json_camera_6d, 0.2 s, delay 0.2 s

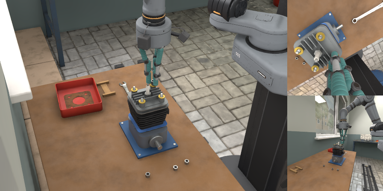R 30 -50 1141, 1 79 61, -54 -51 67, 12. Base. Camera 852, 0 -80 -61
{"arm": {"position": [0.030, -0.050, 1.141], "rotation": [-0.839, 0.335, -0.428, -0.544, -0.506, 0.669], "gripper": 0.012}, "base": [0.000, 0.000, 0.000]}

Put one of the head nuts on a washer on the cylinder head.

{"arm": {"position": [0.030, -0.050, 1.143], "rotation": [-0.969, -0.143, 0.200, 0.246, -0.588, 0.771], "gripper": 0.000}, "base": [0.000, 0.000, 0.000]}
